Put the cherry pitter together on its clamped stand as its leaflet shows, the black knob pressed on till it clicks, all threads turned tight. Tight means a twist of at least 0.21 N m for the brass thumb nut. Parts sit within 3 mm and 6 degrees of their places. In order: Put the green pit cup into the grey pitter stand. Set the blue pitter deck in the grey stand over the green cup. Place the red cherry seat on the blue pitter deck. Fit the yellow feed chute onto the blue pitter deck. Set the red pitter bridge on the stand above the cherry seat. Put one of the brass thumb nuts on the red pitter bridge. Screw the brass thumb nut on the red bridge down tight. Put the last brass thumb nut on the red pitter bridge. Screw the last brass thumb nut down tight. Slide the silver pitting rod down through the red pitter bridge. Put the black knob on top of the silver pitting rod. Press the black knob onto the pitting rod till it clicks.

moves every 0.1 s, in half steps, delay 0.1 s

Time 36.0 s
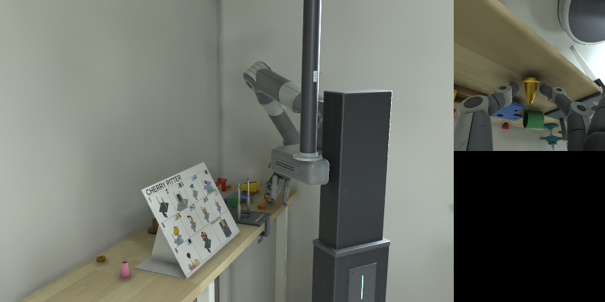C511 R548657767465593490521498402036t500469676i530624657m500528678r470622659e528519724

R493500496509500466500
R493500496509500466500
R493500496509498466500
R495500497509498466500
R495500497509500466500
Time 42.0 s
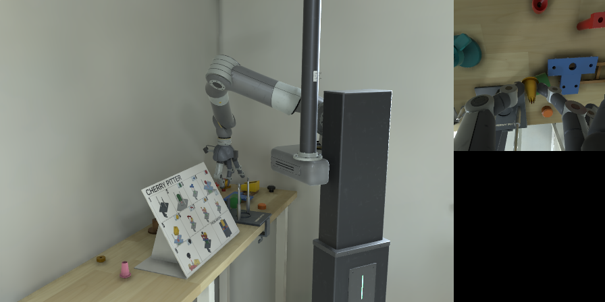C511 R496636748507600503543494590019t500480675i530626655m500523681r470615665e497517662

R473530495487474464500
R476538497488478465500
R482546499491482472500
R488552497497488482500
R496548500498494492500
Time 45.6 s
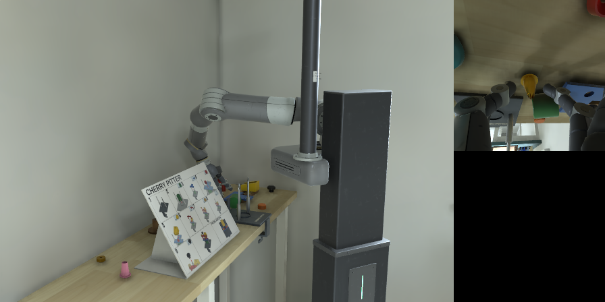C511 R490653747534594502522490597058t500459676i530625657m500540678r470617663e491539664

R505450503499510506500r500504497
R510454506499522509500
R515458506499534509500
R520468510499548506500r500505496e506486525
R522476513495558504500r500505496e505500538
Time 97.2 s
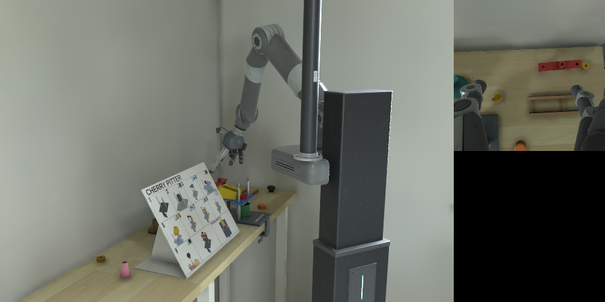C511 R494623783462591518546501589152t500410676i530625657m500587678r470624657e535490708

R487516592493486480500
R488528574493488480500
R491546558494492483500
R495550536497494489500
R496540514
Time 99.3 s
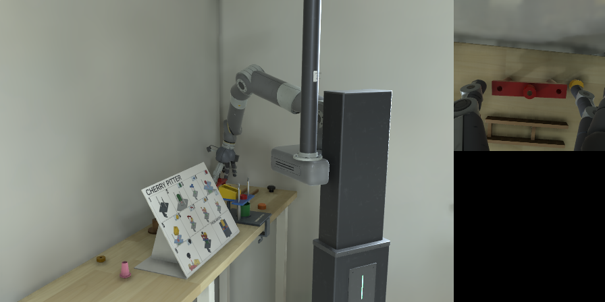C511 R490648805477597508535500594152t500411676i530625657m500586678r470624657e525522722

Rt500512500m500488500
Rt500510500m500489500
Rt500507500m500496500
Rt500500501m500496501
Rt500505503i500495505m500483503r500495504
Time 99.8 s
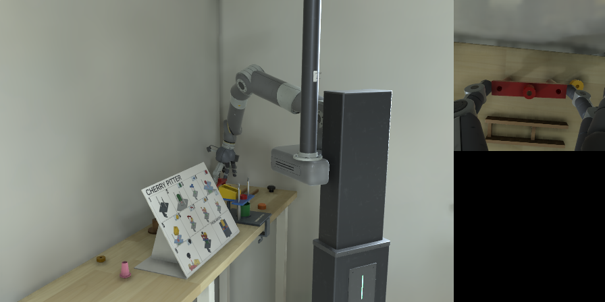C511 R490648805477597508535500594129t500423676i530625657m500575678r470624657e525522722

R500500500501500498500t500513503i500493506m500469502r500493506
Rt500518503i500493506m500468501r500492506
Rt500521503i500492506m500468500r500492506
Rt500523502i500492506m500468499r500492506
Ri500492506r500492505
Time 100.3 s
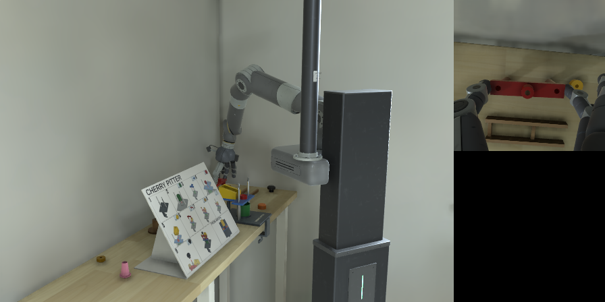C511 R490648805478597508535500594126t500422677i530615665m500571679r470614665e525522722

Ri500492505r500492505
R500498500i500492505m500467500r500492505
R502482501i500492505r500492505
R501462498i500492505m500466500r500492505
R505442484500506500500i500494503r500491504
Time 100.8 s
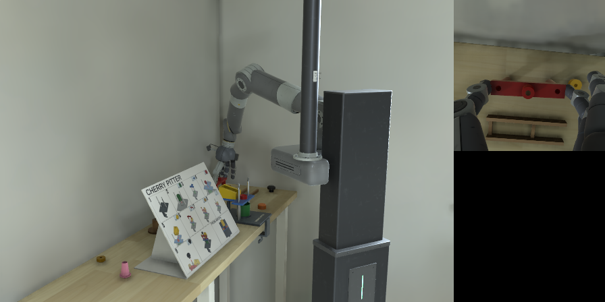C511 R491644805478597509535500594126t500422677i530603673m500571678r470602673e525519721

R510432464500512500500
R518434434500520500500t500520502r500495502e491418437
R527442409498524499500t500520503i500497501e492412420
R528446398498522499500e499412416
R529446396498520499500t500521503i500496501
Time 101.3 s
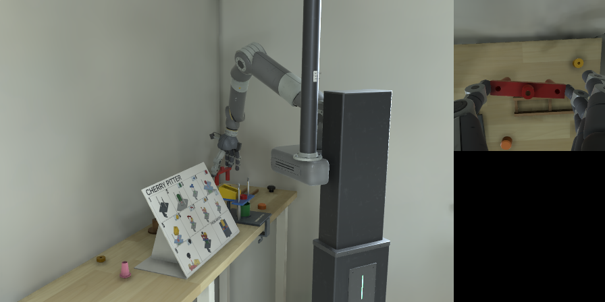C511 R496627786479597513551500586126t500422676i530597675m500571678r470594676e524496703

R533446398498514499500
R532446400498508499500
R532448400
R533450398
R535452398497498498500
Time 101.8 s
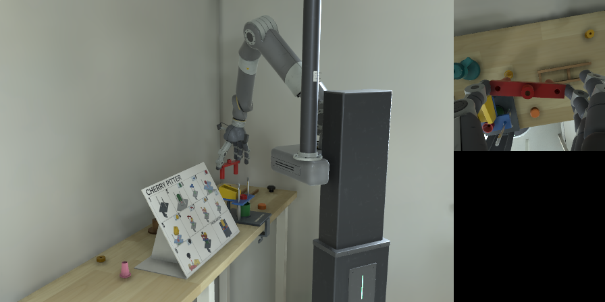C511 R505612757480597515558500582126t500422676i530594676m500571678r470594676e535474681

R536454396497494498500
R536458396498488499500
R538460397498482499500
R540464402497480498500
R540472410497480498500
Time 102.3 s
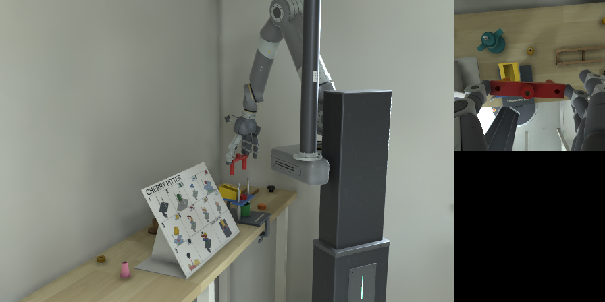C511 R515600729478597511548500588126t500422676i530594676m500571678r470594676e560459664

R536494424499484497500
R529520440499488497500
R515532467498492499500
R503534490
R500522500
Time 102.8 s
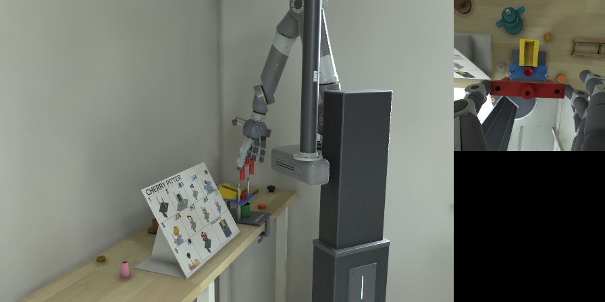C511 R522604715478597509539500592126t500422676i530594676m500571678r470594676e570456661

hold
hold
hold
hold
R491500504
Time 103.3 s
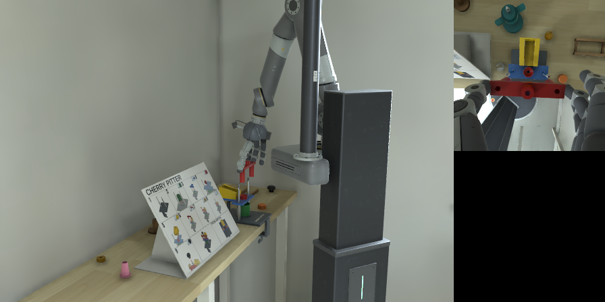C511 R521606715478597509539501592126t500422676i530594676m500571678r470594676e566457662

R484500507e479506497
R484504507
R488506504502498501500
R496508502
R502510501
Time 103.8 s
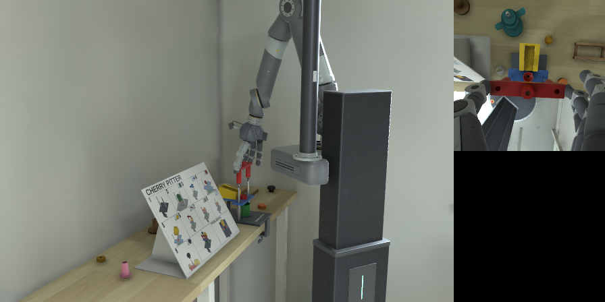C511 R518607717478597509538500592126t500422676i530594676m500571678r470594676e561458663

R501512498
R500512500
hold
hold
R501500498
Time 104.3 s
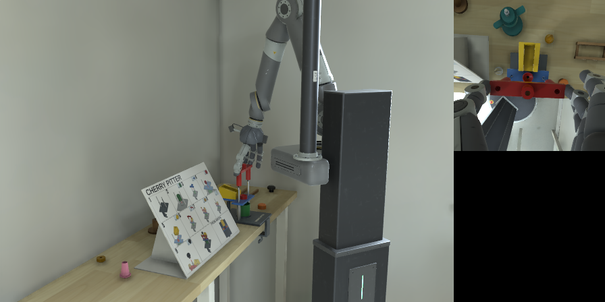C511 R518609717478597509538500592126t500422676i530594676m500571678r470594676e559459664

hold
hold
R500518500
R500536500
R499548502
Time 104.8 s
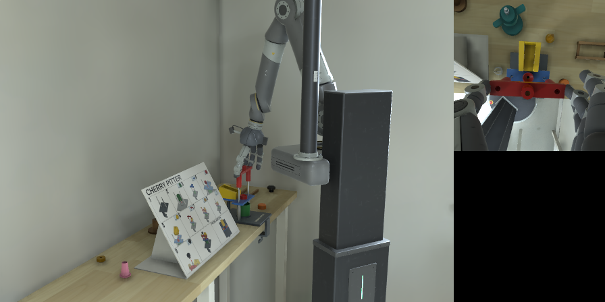C511 R518614717478597509538500592126t500422676i530594676m500571678r470594676e555461667

R499552502
R502550501
R503544499e469524537
R501532498e472520523
R500520500e481514517
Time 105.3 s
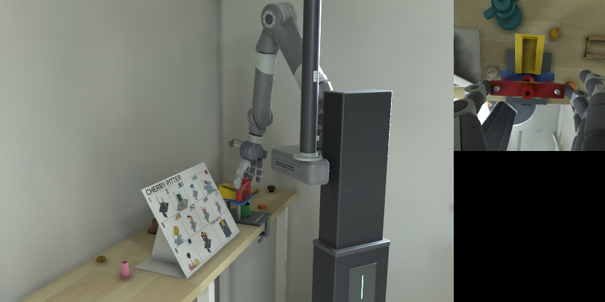C511 R518627717478597509538500592125t500422676i530594676m500570678r470594676e546467678

R502510501e492506509
hold
hold
hold
R500502500t500511502m500484502
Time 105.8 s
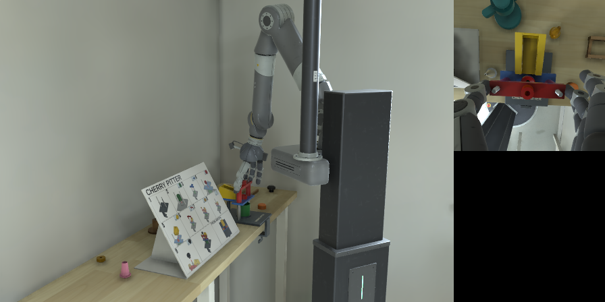C511 R518627717477597509538500592125t500422676i530594676m500570678r470594676e545467679

Rt500500499m500499500
R500502500t500499500m500501500
R500500500t500497500m500502500
Rt500497501m500503500
Rt500493501i500509496m500510500r500509496
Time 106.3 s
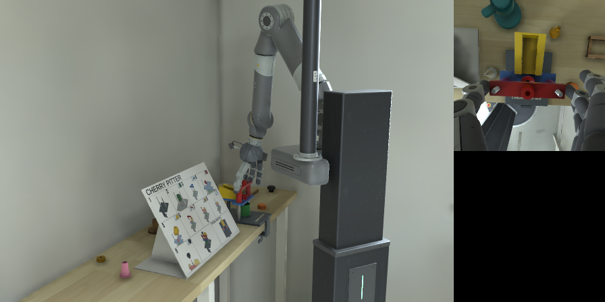C511 R518627717478597509538500592132t500418676i530594676m500574678r470594676e545467678

Ri500519490r500519490
Rt500498500r500520489
R500498500t500502499i500516489r500517488
R500486500i500513490r500512490
R500476500i500511492r500509492
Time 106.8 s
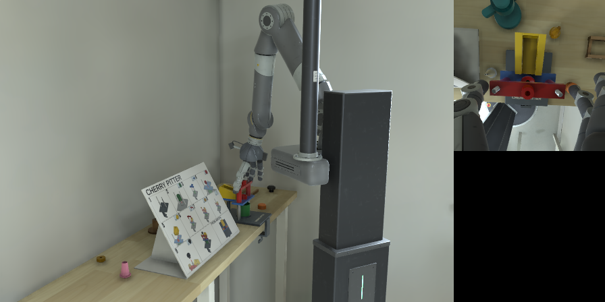C511 R518626717478597509538500593144t500415676i530617663m500583678r470618663e547466678

R500472500r500507495
R500476500i500503497
R500486500i500501499
Rt500499500
hold
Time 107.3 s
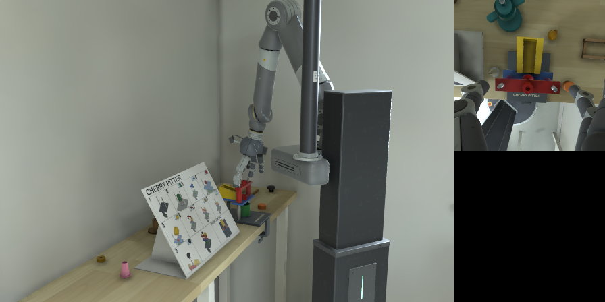C511 R518621717477597509538500592145t500415675i530625657m500583678r470624657e551464674

hold
R489492491500490500500t500509500m500491500
R475482483500476500500t500513500m500487500
R460472474500462500500t500512500m500488500
R447464464499452497500t500508500m500488500
R437458458499442497500t500505500m500487500
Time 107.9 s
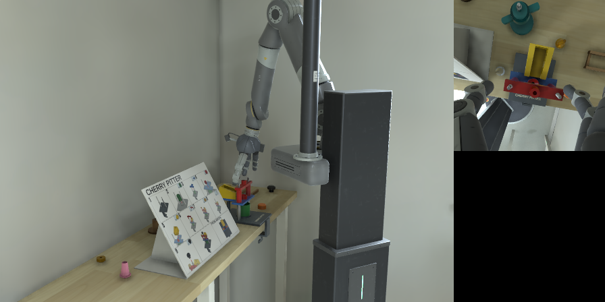C511 R511616712476597504517500599121t500426676i530625657m500570678r470624657e553462668

R430452449501434498500t500504500m500487500
R426448444502432497500t500506500m500488500
R425446442500432496500t500508500m500487500
R422444435501432494500t500509500m500488500
R420444431503432495500t500510500m500488500
